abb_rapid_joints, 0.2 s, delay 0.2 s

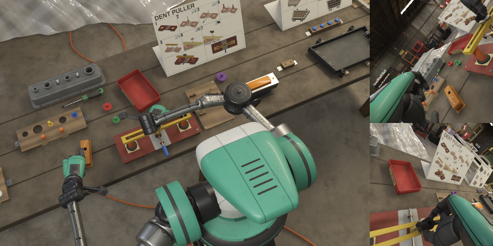R joints 97 -7 -89 82 62 -112 123, 444 117 153, 0 1 -100, 77 -64 0, 13, tips 13 28 124, 15 66 126, 6 45 63, -10 43 56, -22 41 51. L joints 84 122 -88 126 110 -24 -37, 392 448 159, 40 5 -92, -85 39 -35, 30, tips 16 -16 107, 16 -78 108, 6 -44 74, -10 -41 66, -21 -39 60. Torso joints 292. Base. Camera -242 297 1519, 42 -18 -89, -41 -91 0
T_ROB_R: MoveAbsJ [96.7,-7.0,-89.5,81.9,61.7,-112.4,122.6], vmax, fine, tool0;
T_ROB_R: g_MoveTo 12.5;
T_ROB_R: Set_thumb [13.4,27.7,124.4];
T_ROB_R: Set_index [15.1,65.6,125.7];
T_ROB_R: Set_middle [6.3,44.8,63.2];
T_ROB_R: Set_ring [-9.8,42.9,55.8];
T_ROB_R: Set_little [-21.7,41.4,50.7];
T_ROB_L: MoveAbsJ [83.7,122.0,-88.3,125.8,110.5,-23.7,-37.1], vmax, fine, tool0;
T_ROB_L: g_MoveTo 30.3;
T_ROB_L: Set_thumb [15.7,-15.6,107.1];
T_ROB_L: Set_index [16.3,-78.2,107.6];
T_ROB_L: Set_middle [6.2,-43.7,74.0];
T_ROB_L: Set_ring [-10.0,-40.6,65.8];
T_ROB_L: Set_little [-21.2,-38.7,59.9];
Set_torso [291.5];
Set_base [0.0,0.0,0.0];

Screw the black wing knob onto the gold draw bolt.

T_ROB_R: MoveAbsJ [96.8,-7.4,-89.4,80.9,62.3,-112.5,121.9], vmax, fine, tool0;
T_ROB_R: g_MoveTo 20.6;
T_ROB_R: Set_thumb [14.4,22.6,124.4];
T_ROB_R: Set_index [15.1,70.8,125.7];
T_ROB_R: Set_middle [6.3,45.3,68.3];
T_ROB_R: Set_ring [-9.8,41.3,59.9];
T_ROB_R: Set_little [-21.3,38.8,54.8];
T_ROB_L: MoveAbsJ [83.6,121.9,-88.3,125.7,110.4,-23.6,-37.2], vmax, fine, tool0;
T_ROB_L: g_MoveTo 30.7;
T_ROB_L: Set_thumb [15.4,-15.3,107.1];
T_ROB_L: Set_index [16.4,-78.1,107.6];
T_ROB_L: Set_middle [6.2,-43.8,73.8];
T_ROB_L: Set_ring [-10.1,-40.9,65.5];
T_ROB_L: Set_little [-21.0,-38.6,60.0];
